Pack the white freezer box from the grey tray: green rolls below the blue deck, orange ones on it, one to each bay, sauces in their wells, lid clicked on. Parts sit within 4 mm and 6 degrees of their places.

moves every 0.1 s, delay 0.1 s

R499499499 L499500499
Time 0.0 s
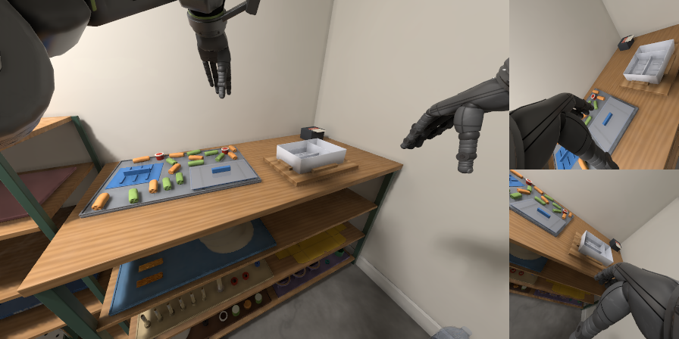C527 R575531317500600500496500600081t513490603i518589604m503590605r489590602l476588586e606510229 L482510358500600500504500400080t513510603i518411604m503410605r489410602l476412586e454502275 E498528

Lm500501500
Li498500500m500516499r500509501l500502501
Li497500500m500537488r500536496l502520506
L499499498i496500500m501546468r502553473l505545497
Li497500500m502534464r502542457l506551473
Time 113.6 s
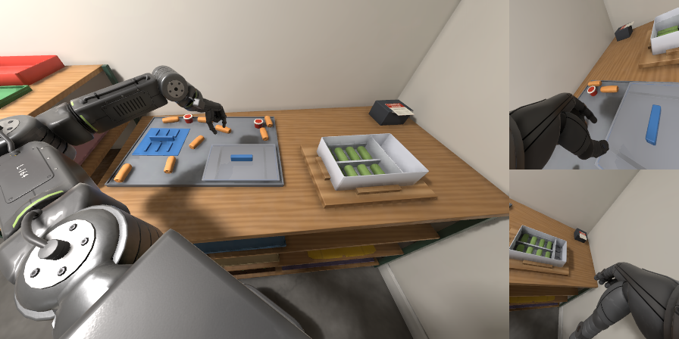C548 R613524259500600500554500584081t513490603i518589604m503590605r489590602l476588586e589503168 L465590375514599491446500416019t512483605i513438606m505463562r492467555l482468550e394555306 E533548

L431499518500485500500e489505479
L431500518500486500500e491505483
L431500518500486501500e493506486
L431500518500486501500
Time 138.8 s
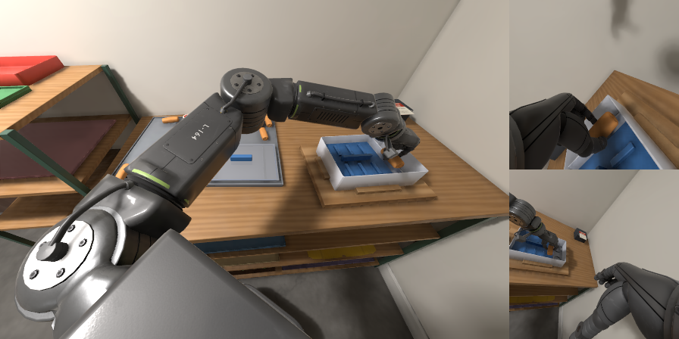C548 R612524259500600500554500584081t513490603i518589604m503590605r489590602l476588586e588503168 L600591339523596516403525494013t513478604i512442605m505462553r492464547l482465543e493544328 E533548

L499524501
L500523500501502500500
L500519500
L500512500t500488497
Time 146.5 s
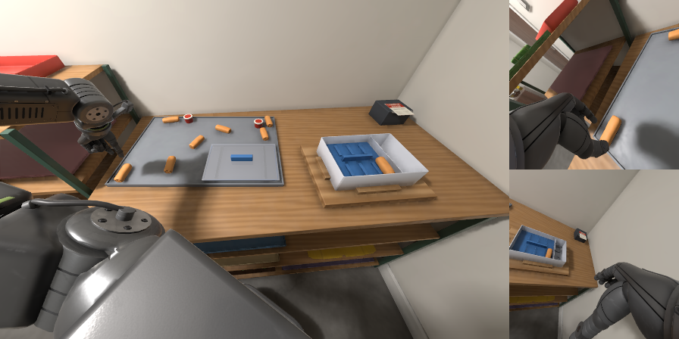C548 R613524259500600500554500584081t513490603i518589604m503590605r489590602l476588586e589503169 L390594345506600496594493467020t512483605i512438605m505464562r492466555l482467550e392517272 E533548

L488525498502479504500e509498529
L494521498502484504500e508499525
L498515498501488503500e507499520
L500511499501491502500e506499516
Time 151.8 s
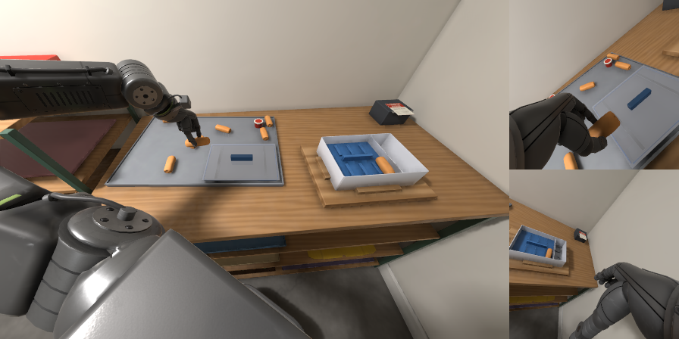C548 R613524259500600500554500584081t513490603i518589604m503590605r489590602l476588586e589503169 L457585351517597481486483402013t513478605i513442605m506462553r492464547l482465543e390526285 E533548

L553500504503525497500
L555500503503525498500
L555499504503524499500e524589560
L556499504503523499500e541597560
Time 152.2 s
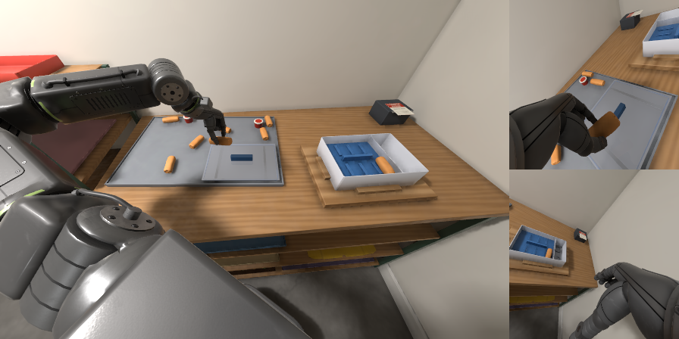C548 R613524259500600500554500584081t513490603i518589604m503590605r489590602l476588586e589503169 L475585353512597479458486410013t513478605i513442605m506462553r492464547l482465543e393540301 E533548

L559499505503523499500e552575555
L565499503504525500500e556539549
L569498502505526502500e559514545
L571498502505525503500e561500541
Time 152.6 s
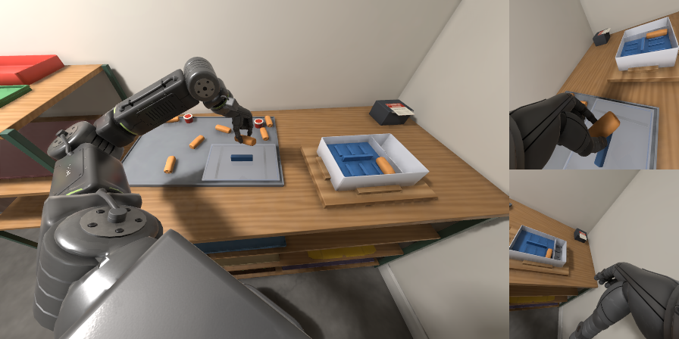C548 R613524259500600500554500584081t513490603i518589604m503590605r489590602l476588586e589503168 L494585354507598479435489425013t512478605i513442605m506462553r492464547l482465543e408566319 E533548

L572498503504524503500e564493537
L572498504504523503500e565484532
L573499504504522504500e566477527
L573499504504521504500e567474521
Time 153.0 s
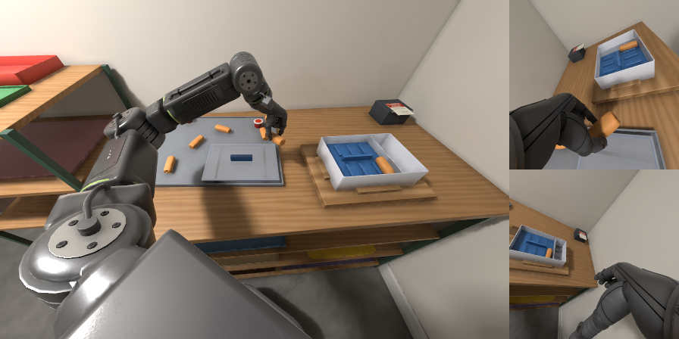C548 R613524259500600500554500584081t513490603i518589604m503590605r489590602l476588586e589503168 L518585356497598482417488445013t512478605i513442605m506462553r492464547l482465543e428565332 E533548

L573499504504520505500e570469516
L572499504504519505500e573465508
L572500505504518505500e575465501
L572500505503517505500e582466493
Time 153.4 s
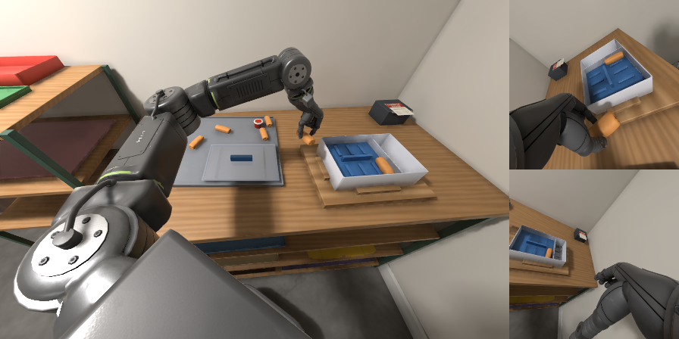C548 R612525259500600500554500584081t513490603i518589604m503590605r489590602l476588586e588503168 L542585357487598488408483466013t512478605i513442605m506462553r492464547l482465543e452556338 E533548

L568502506503516506500e583474484
L561506505503516506500e583486478
L546512503503515506500
L527516501502512505500
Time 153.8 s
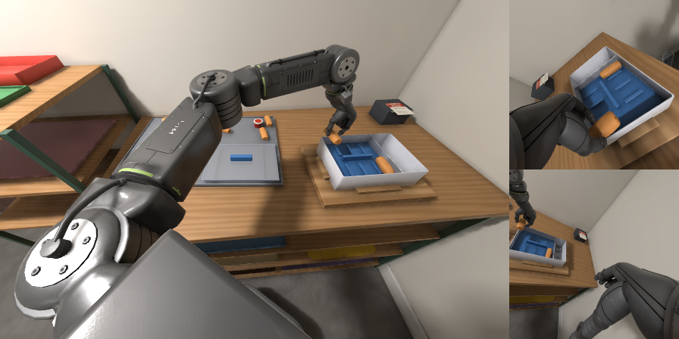C548 R612524259500600500554500584081t513490603i518589604m503590605r489590602l476588586e588503168 L564586359477597494404476484013t512478605i513442605m506462553r492464547l482465543e479546334 E533548

L511516501502508503500
hold
hold
hold
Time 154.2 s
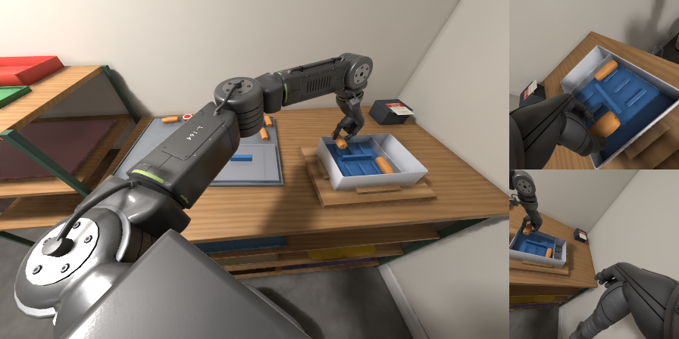C548 R612525259500600500554500584081t513490603i518589604m503590605r489590602l476588586e588503168 L569590360472596498404472493013t512478605i513442605m506462553r492464547l482465543e491548330 E533548

hold
hold
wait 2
L497500500
hold
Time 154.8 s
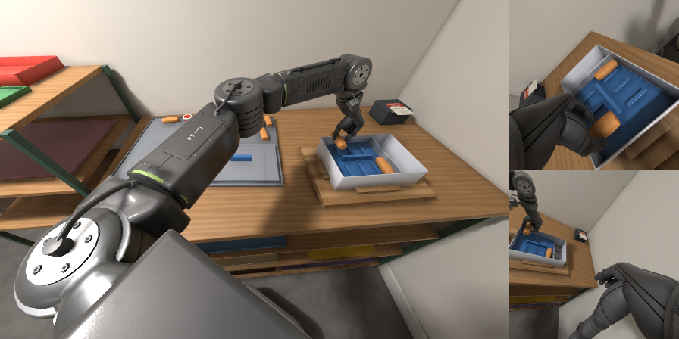C548 R612525259500600500554500584081t513490603i518589604m503590605r489590602l476588586e588503168 L569590360473596498404472493013t512478605i513442605m506462553r492464547l482465543e491548330 E533548

hold
hold
L497506500
L496512501
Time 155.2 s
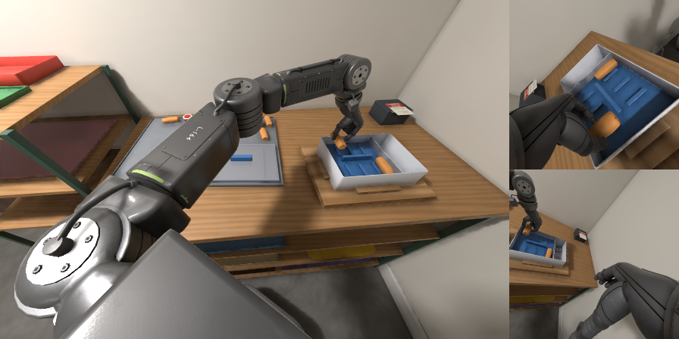C548 R612525259500600500554500584081t513490603i518589604m503590605r489590602l476588586e588503168 L568591360473596498404473493013t513478605i513442605m506462553r492464547l482465543e491548330 E533548

L496519501e496507501
L496522501
L496521500
L497516499
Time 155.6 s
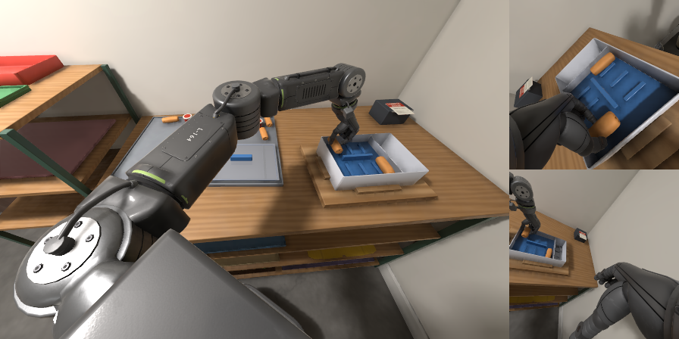C548 R612524259500600500554500584081t513490603i518589604m503590605r489590602l476588586e588503168 L567597361473596498404472493013t512478605i513442605m506462553r492464547l482465543e490549331 E533548

L498510499
L498504499
hold
hold
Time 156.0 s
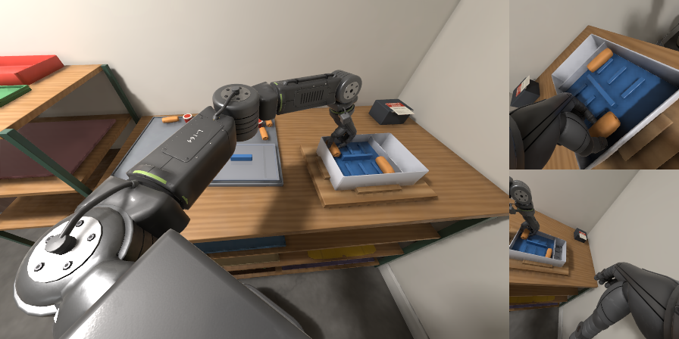C548 R612524259500600500554500584081t513490603i518589604m503590605r489590602l476588586e588503168 L567599361473596498404473493013t512478605i512442605m506462553r492464547l482465543e489551331 E533548

hold
L499500500500500500500
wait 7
Lt501490498i501509498
Lt500497500i500503500
Lt500501500i500499500
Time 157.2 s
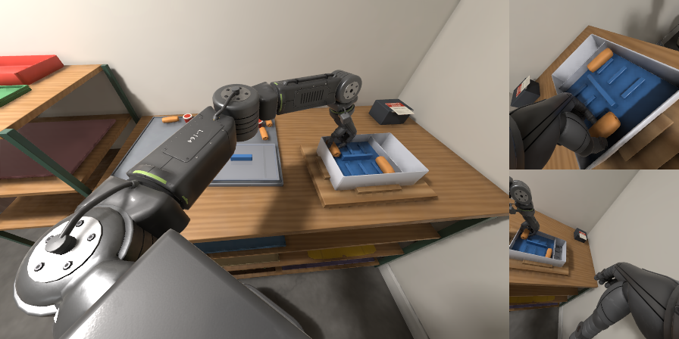C548 R612524259500600500554500584081t513490603i518589604m503590605r489590602l476588586e588503168 L567599361473596498404473493013t512479605i513443605m506462553r492464547l482465543e489551331 E533548

Lt500501500i500498500
Lt500501500i500497500
Lt500501499i500496500
Lt500502499i500494500
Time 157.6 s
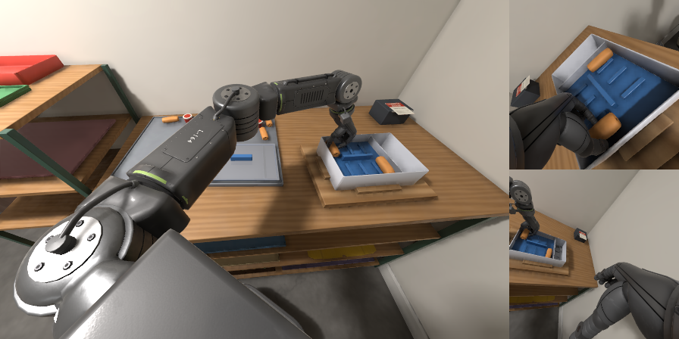C548 R612524259500600500554500584081t513490603i518589604m503590605r489590602l476588586e588503168 L567599361473596498404473493017t512482605i513442605m506462553r492464547l482465543e489551331 E533548

Li500494500
Li500494501
Li500494501
L499498499
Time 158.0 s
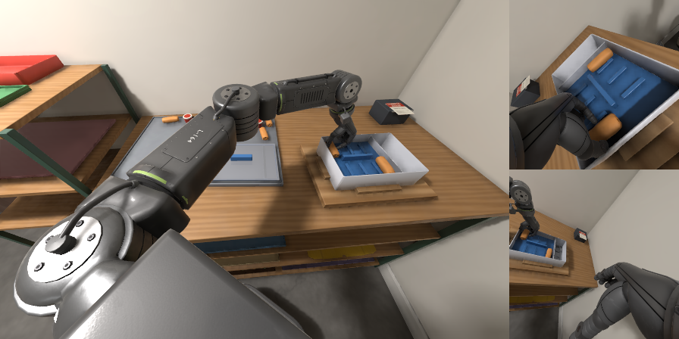C548 R612524259500600500554500584081t513490603i518589604m503590605r489590602l476588586e588503168 L567599361473596498404473493019t512483604i513440605m506462553r492464547l482465543e489551331 E533548

L499494499i499494501
L499488500500499500500t501501501i499494501
L497480501500496499500i499498500
L491474504500491499500i500503499m500501504r500501501l500500502
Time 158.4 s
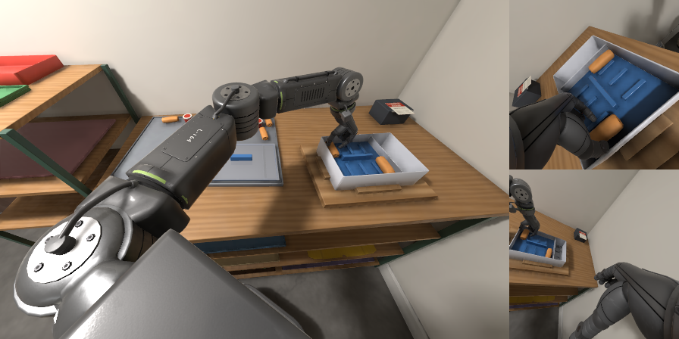C548 R612524259500600500554500584081t513490603i518589604m503590605r489590602l476588586e588503168 L567597361473596498404473492023t512484605i512434606m506462553r492464547l482465543e489551331 E533548

L474474511500486498500i500505499m500502506r500502505l500502504
L458479520500482497500m500501507r500501504l501503504
L445488527500480497500t500499499m500500505r500501506l501501504e444491515
L439494530500480497500m500499503l500500502
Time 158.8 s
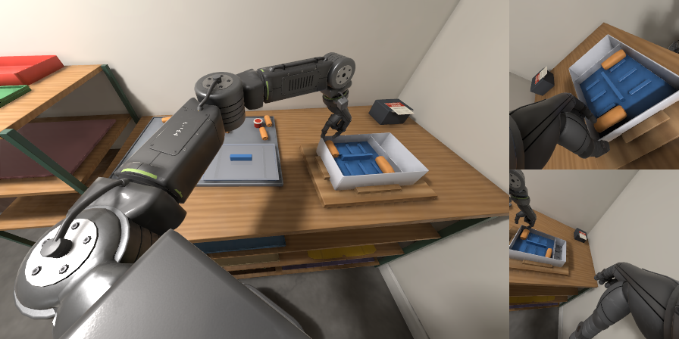C548 R612524259499600500554500584081t513490603i518589604m503590605r489590602l476588586e588503168 L559590365476597494406475477020t513484605i512438605m506464560r492466551l482467547e481547334 E533548

L437498530501481497500r500500504
L436499530501481497500m500500501l500500501
L436499530501481497500
L436499530501481497500e449501499
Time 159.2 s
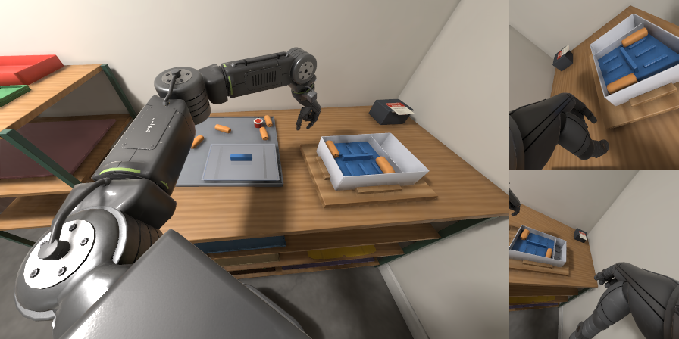C548 R612524259500600500554500584081t513490603i518589604m503590605r489590602l476588586e588503168 L539589375482598490413479456019t513483604i512438605m506464562r492466555l482467549e461546337 E533548

L436499530501481498500l500500501e453500496
L436500530502481498500e457500495
L437500529502480498500e458501492
L437499530502480498500
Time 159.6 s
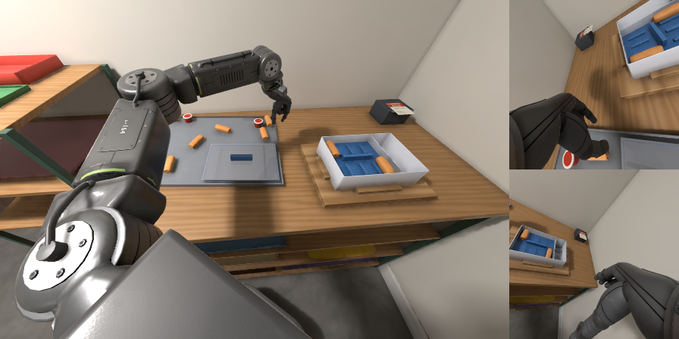C548 R612524259500600500554500584081t513490603i518589604m503590605r489590602l476588586e588503168 L518589385487598489424483437019t513483604i512438605m506464562r492466556l482467550e444546337 E533548

L437499530502481498500
L437500530502481499500
L437500529503481499500
L437500529503481499500
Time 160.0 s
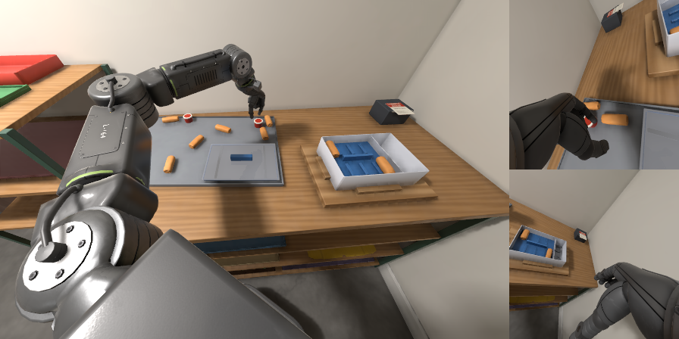C548 R613524259500600500554500584081t513490603i518589604m503590605r489590602l476588586e589503168 L497589396492599488440486421019t513483604i512438605m506464562r492466556l482467550e432547333 E533548

L437499529503481499500
L437499530503480499500e482502492
L437499530503480499500e485499492
L437499529503481499500
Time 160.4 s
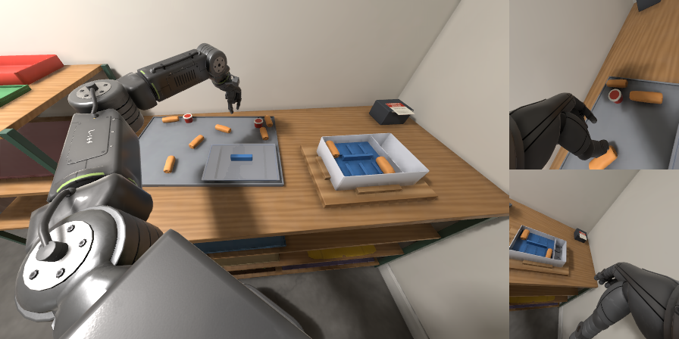C548 R613524259500600500554500584081t513490603i518589604m503590605r489590602l476588586e589503168 L477589406496599490459489410019t513483604i512438605m506464562r492466556l482467550e424549330 E533548

L437499529504481500500
L437499529504481500500
L438500529504480500500
L438500529504480500500
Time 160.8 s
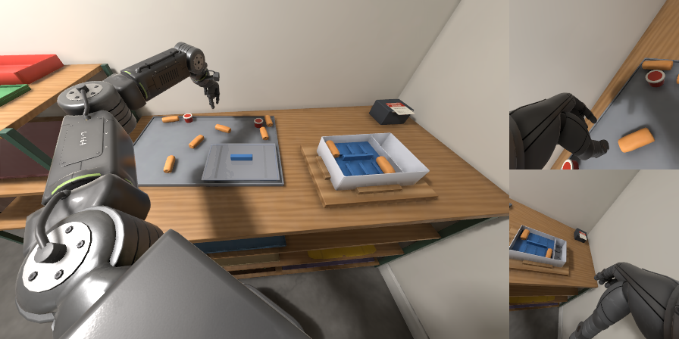C548 R613524259500600500554500584081t513490603i518589604m503590605r489590602l476588586e589503168 L456589416499600493480493402019t513483604i512438605m506464562r492466556l482467550e420549328 E533548

L439502529504481500500
L441507528504481501500
L451516523504480501500
L463525517504481501500
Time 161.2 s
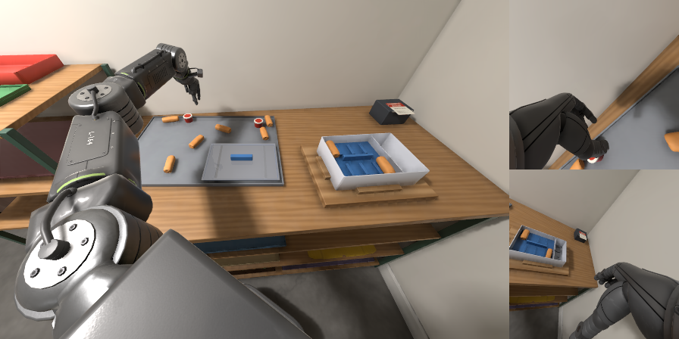C548 R613524259500600500554500584081t513490603i518589604m503590605r489590602l476588586e589503168 L436591426501600496502496400019t513483604i512438605m506464562r492466556l482467550e423550330 E533548

L479527510503484501500
L490524505503489501500
L498515501502493501500
L500507499501497501500
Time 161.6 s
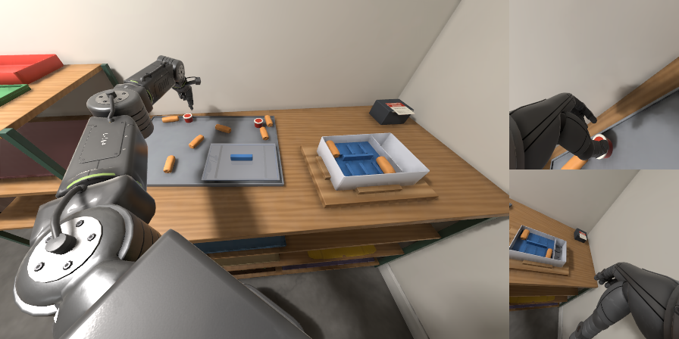C548 R613524259500600500554500584081t513490603i518589604m503590605r489590602l476588586e589503168 L428599430501600499519499402019t513483604i512438605m506464562r492466556l482467550e427554332 E533548

hold
hold
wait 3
L502499498
hold
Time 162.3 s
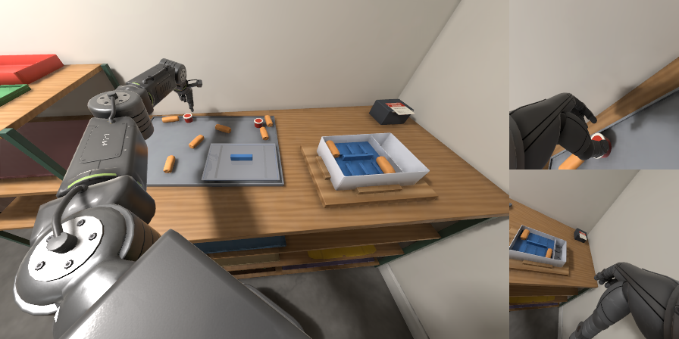C548 R613524259500600500554500584081t513490603i518589604m503590605r489590602l476588586e589503168 L428600430500600500521500402019t513483604i512438605m506464562r492466556l482467550e427555332 E533548

L502498498
hold
hold
hold
B498502500
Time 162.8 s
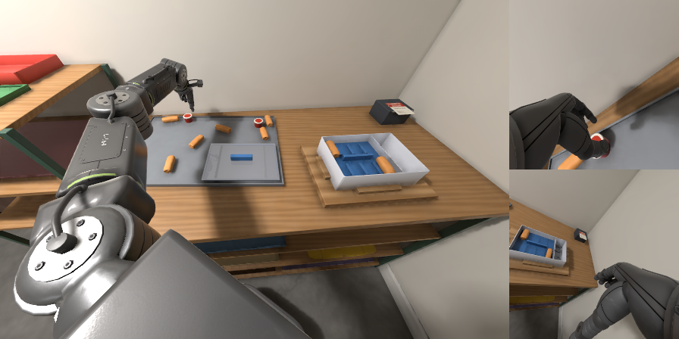C548 R613524259500600500554500584081t513490603i518589604m503590605r489590602l476588586e589503168 L429600430500600500521500402019t513483604i512438605m506464562r492466556l482467550e427554332 E533548

B492511500
B484523500
B476534500
B471541500
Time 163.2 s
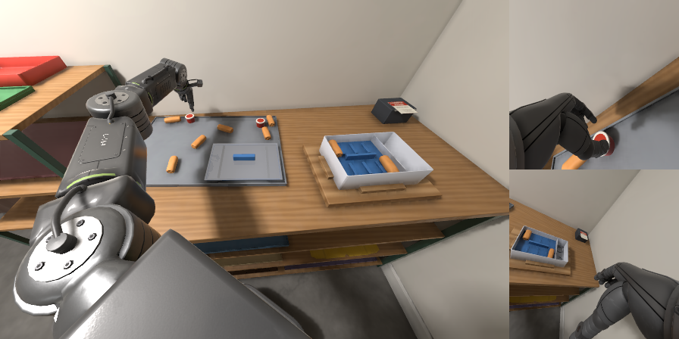C548 R612525259499600500554501584081t513490603i518589604m503590605r489590602l476588586e586503168 L428599430499600500521500402019t513483604i512438605m506464562r492466556l482467550e424554332 E533548

B471542500
B475536500
B482525500
B492511500
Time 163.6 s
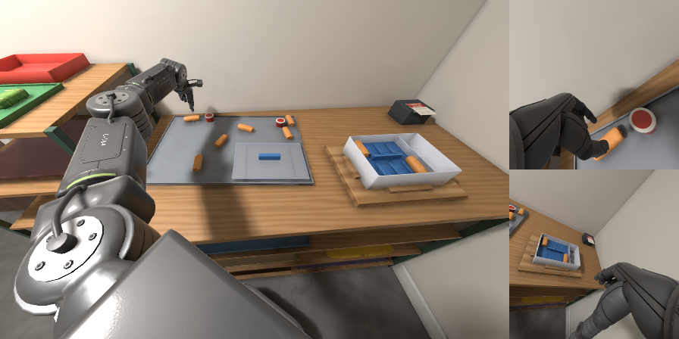C548 R613523259500600500554500584081t513490603i518589604m503590605r489590602l476588586e591503168 L429600430501600500520500402019t513483604i512438605m506464562r492466556l482467550e429555332 E533548

L505497498
hold
hold
hold
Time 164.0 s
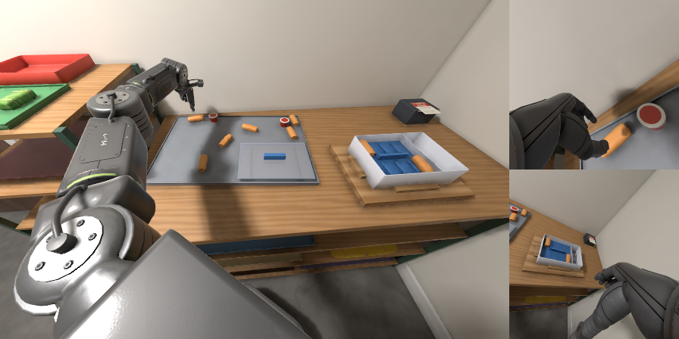C548 R613524259499600500554500584081t513490603i518589604m503590605r489590602l476588586e588503168 L429600430500600500520500402019t513483604i512438605m506464562r492466556l482467550e426554332 E533548

hold
hold
hold
hold
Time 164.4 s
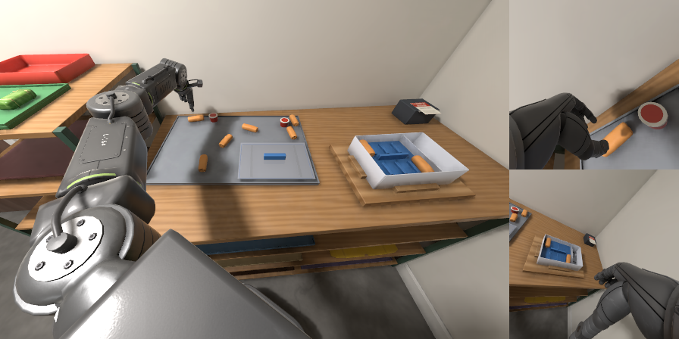C548 R613524259500600500554500584081t513490603i518589604m503590605r489590602l476588586e589503168 L429600430500600500521500402019t513483604i512438605m506464562r492466556l482467550e427554332 E533548

hold
hold
L499507498t500503500i501498500
L499515498500499500500
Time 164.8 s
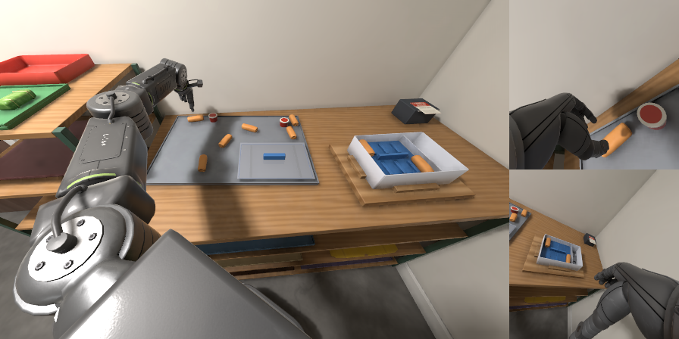C548 R613524259500600500554500584081t513490603i518589604m503590605r489590602l476588586e589503168 L429600430500600500521500402019t513483604i512438605m506464562r492466556l482467550e427554332 E533548

L499523498i500498500
L499527499
L500527499500499500500
L500523498
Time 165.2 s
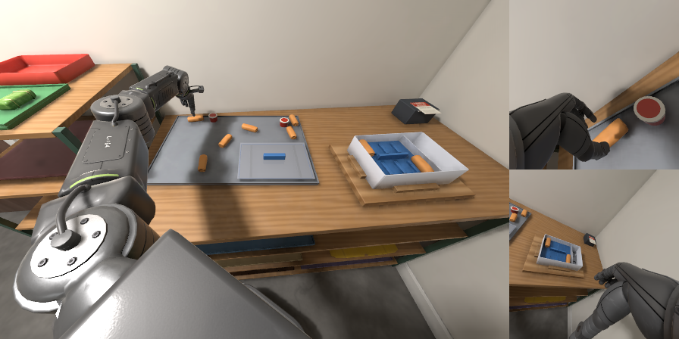C548 R613524259500600500554500584081t513490603i518589604m503590605r489590602l476588586e589503168 L428607430500600500521500402023t513485604i513436605m506464562r492466556l482467550e427557332 E533548

L500514498
L500507498
hold
hold
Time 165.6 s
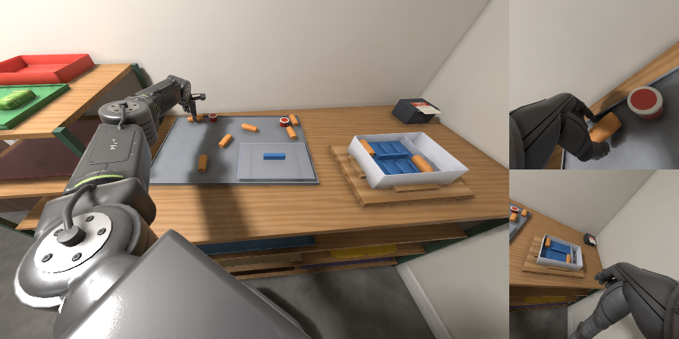C548 R613524259500600500554500584081t513490603i518589604m503590605r489590602l476588586e589503168 L428613429500600500522500402023t513486604i513436605m506464562r492466556l482467550e428560332 E533548

hold
Lt500497500i500502500
Lt500491500i500508500
Lt500488500i500511500
Lt500489500i501511500
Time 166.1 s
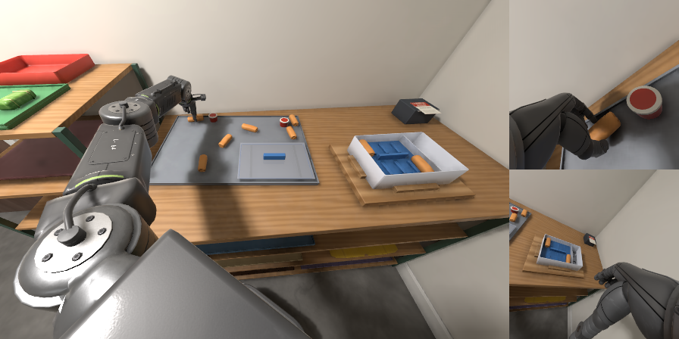C548 R613524259500600500554500584081t513490603i518589604m503590605r489590602l476588586e589503168 L428613429500600500522500402015t513480604i513441605m506464562r492466556l482467550e428560332 E533548

Lt500498499i501502499r500500499
Lt501494498i502507498m500500498r500500498l501500498
L500497499t501490497i502510497m500500497r500500497
L500487499501502500500i501510497l501500498
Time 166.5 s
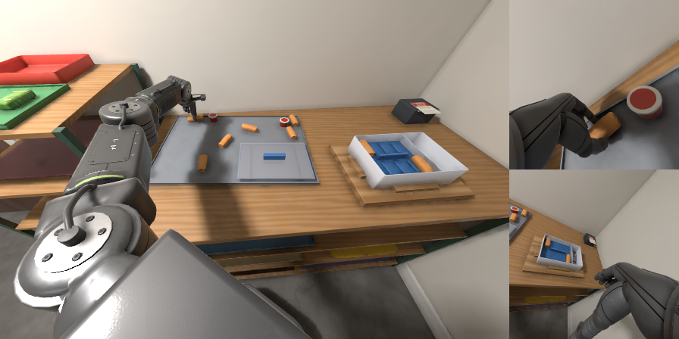C548 R613524259500600500554500584081t513490603i518589604m503590605r489590602l476588586e589503168 L428613429500600500522500402013t513479604i513442605m506464561r492466554l482467549e428560332 E533548

L503475497501505500500t501488497i501512497m500500497r500500498l500500498
L515468491500511500500r500500498l500500498
L530468484500517500500m500500497r500500498l500500498
L545477477500520500500r500500498l500500498
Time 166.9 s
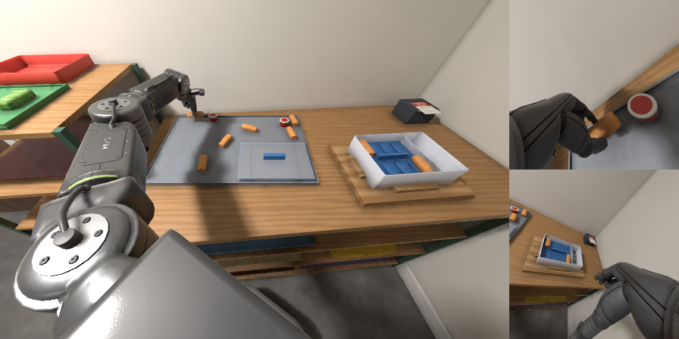C548 R613524259500600500554500584081t513490603i518589604m503590605r489590602l476588586e589503168 L431606428500600500515500401013t513479604i513443605m506464557r492466552l482467546e425558331 E533548

Re500500500 L555487472500521500500e480492489
L561495470500521500500m500500498r500500498l500499498
L562498468499520500500
L563499468499520499500
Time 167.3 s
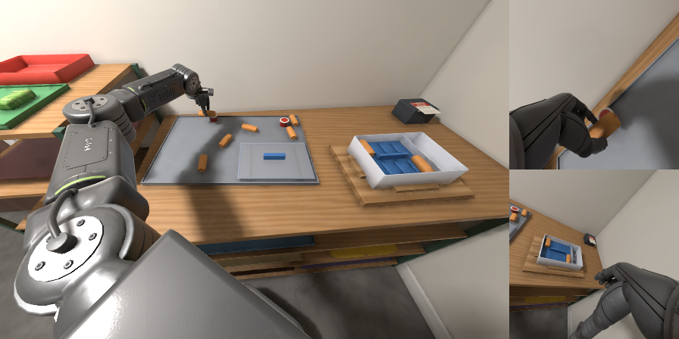C548 R613524259500600500554500584081t513490603i518589604m503590605r489590602l476588586e589503168 L449602420499600501491501400013t513478604i513443605m506464555r492466549l482466544e418555327 E533548

L563499468499520499500m500499499r499499499l500499499
L564499468499521499500
L564500468499520499500
L564500468499520499500t502488497m500499499r500499499e513498506
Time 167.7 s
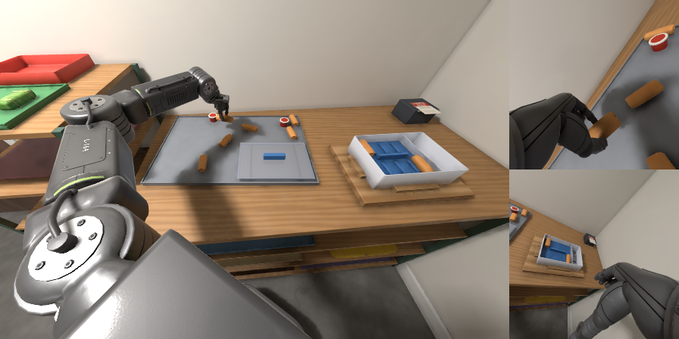C548 R613524259500600500554500584081t513490603i518589604m503590605r489590602l476588586e589503168 L469602410499600500469500405013t513478604i513443605m506463553r491465548l482465543e417555327 E533548

L563500468500520500500e515496508
L563499469500520500500
L563498469500519500500
L563497469499519499500
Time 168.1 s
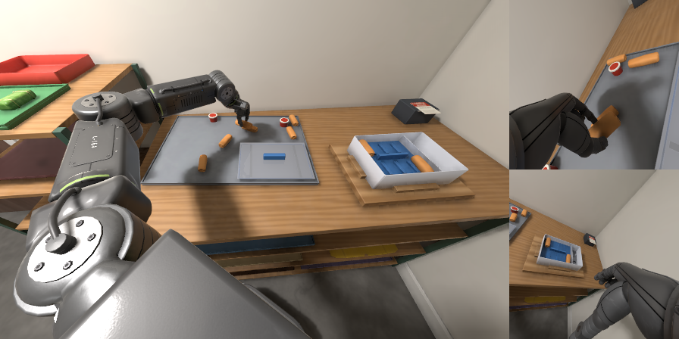C548 R613524259500600500554500584081t513490603i518589604m503590605r489590602l476588586e589503168 L490602400499600501448500414014t514478604i513443605m506462553r492465547l482465543e421554329 E533548

L563496468499519499500
L562496469500519499500
L562495469500519499500e534497512
L562494469500518500500e536496511
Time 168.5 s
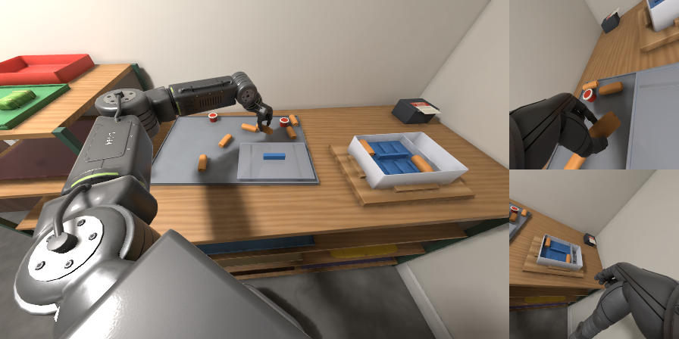C548 R613524259500600500554500584081t513490603i518589604m503590605r489590602l476588586e588503168 L511601390500600500431500428014t514478604i513443605m506462553r492465547l482465543e430554333 E533548

L562492469500518500500e539494510
L562490469500517500500
L561489469500517499500
L561489470500517499500
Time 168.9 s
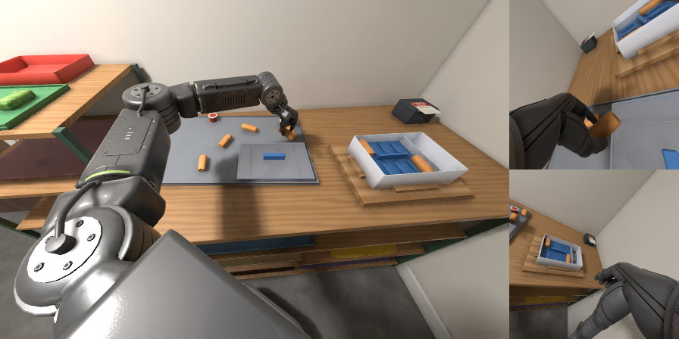C548 R612524259500600500554500584081t513490603i518589604m503590605r489590602l476588586e588503168 L532599380499600500418500443014t514478604i513443605m506462553r492465547l482465543e442553337 E533548

L561488469500517499500
L560487470500517500500e552497501
L560486470500517500500e552495497
L560485470500517499500e554494494
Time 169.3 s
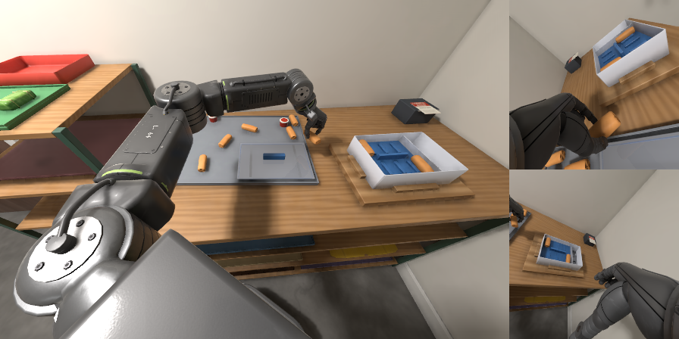C548 R612524259500600500554500584081t513490603i518589604m503590605r489590602l476588586e588503168 L552595371499600500408499460014t514478604i513443605m506462553r492465547l482465543e458552338 E533548

L559484470500517499500
L553481473500517499500
L545480477500517499500
L529482484501515499500
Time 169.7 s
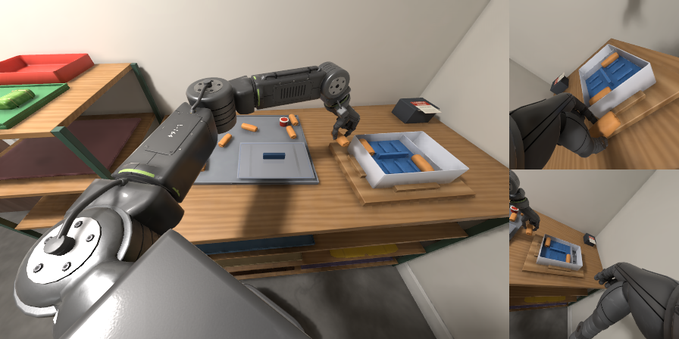C548 R612523259500600500554500584081t513490603i518589604m503590605r489590602l476588586e588503168 L571589361499600500402499479014t514478604i513443605m506462553r492465547l482465543e476550336 E533548

L515486491501512499500
L504491497
hold
L498498500
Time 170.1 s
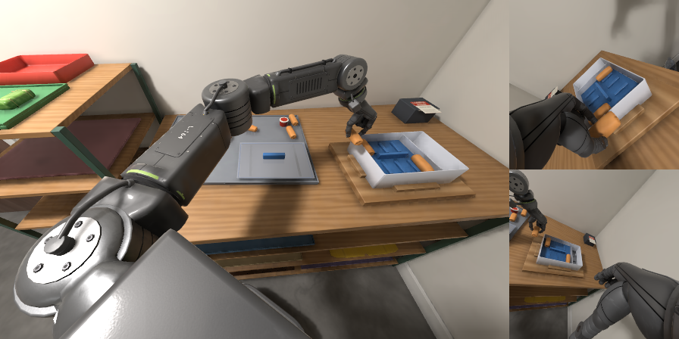C548 R612523259500600500554500584081t513490603i518589604m503590605r489590602l476588586e588503168 L577585359500600500400500492014t514478604i513443605m506462553r492465547l482465543e485549333 E533548

hold
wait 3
L497499500
L496499501
hold
